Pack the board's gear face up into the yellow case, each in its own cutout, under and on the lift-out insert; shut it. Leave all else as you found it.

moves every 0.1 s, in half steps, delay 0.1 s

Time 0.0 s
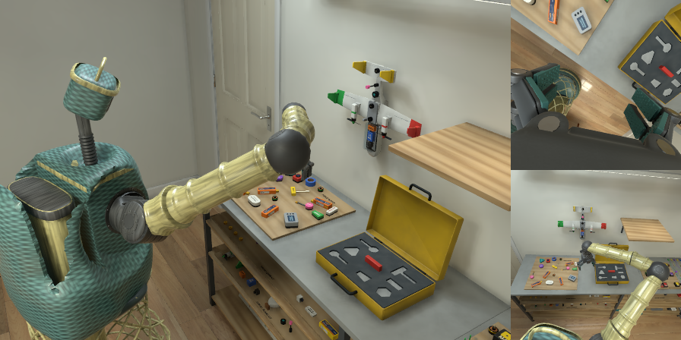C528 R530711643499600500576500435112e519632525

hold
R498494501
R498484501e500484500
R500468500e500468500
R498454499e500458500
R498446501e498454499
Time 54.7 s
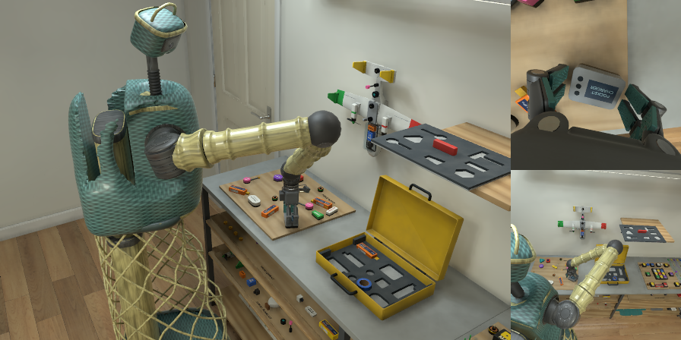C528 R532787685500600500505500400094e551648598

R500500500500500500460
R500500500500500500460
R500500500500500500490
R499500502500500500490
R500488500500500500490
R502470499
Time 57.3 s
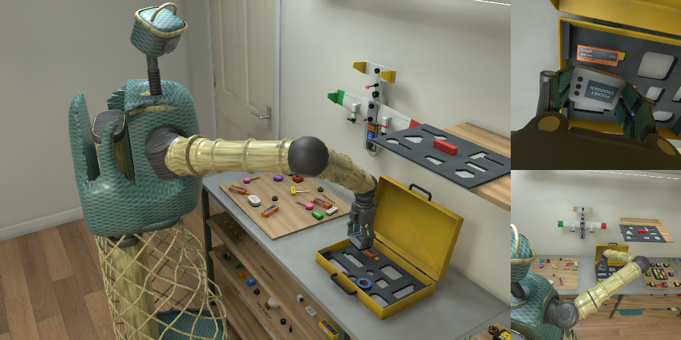C528 R597773625500600500539501408078e534648548

R565502439498490499500e500522492
R558504448499492498500e502520494
R550508454499492498500
R542508462501492498500
R533508470500494500500
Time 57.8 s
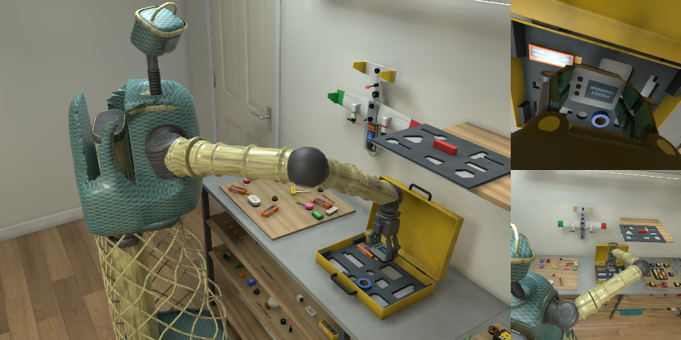C528 R615774609500600500548500412078e534654545

R525512478
R519514485
R511516491
R505512495
hold
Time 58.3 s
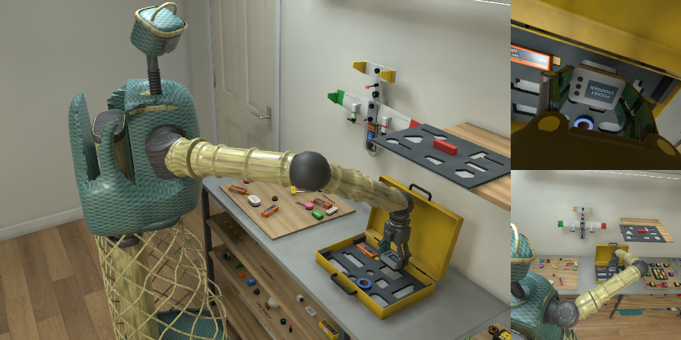C528 R621778603499600500550500413078e536658547

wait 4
R498498501
hold
R498496501
hold
hold
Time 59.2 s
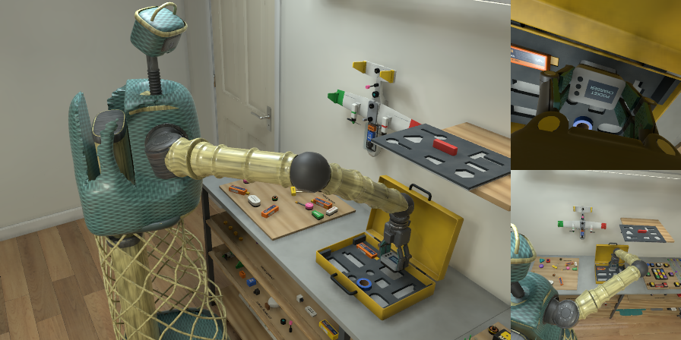C528 R622779603500600500550500413078e536658547

R499508502500498500500
R499518502e502516501
R498526501
R498528501
R498528501
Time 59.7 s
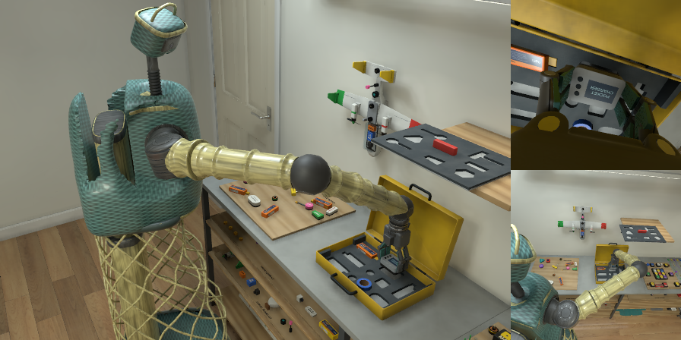C528 R622782603500600500551500414078e536661547

R499526502
R499520502
R499514502
hold
R499500502
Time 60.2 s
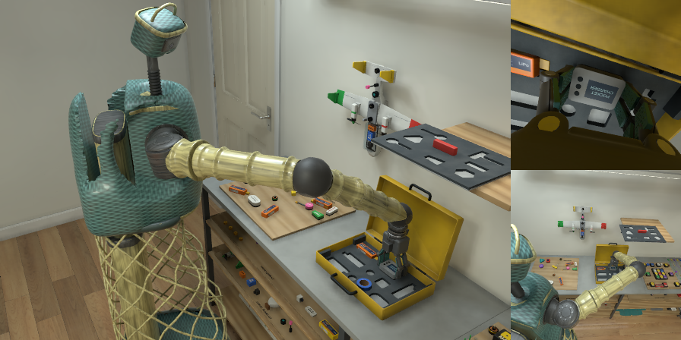C528 R622789603500600500551500414078e538664549

hold
hold
R498500501498500499512
hold
R499500502500500500500
hold
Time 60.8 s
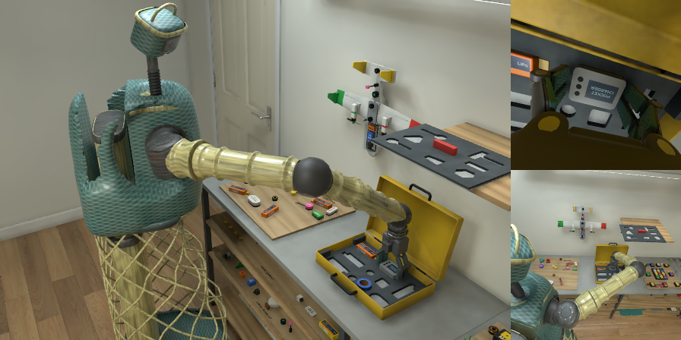C528 R621789603500600500551500414090e538664549

R500488500
R500468500e493486490
R494452507e488478484
R484446514
R474448526
